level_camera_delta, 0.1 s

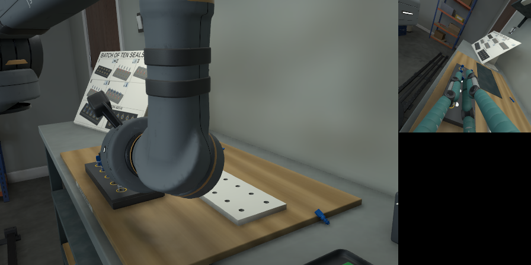R -165 181 594, -47 22 85, 17 -93 34, 13. Base. Camera 278, -1 25 97, 100 4 0

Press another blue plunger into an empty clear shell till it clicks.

R499503500525493475495
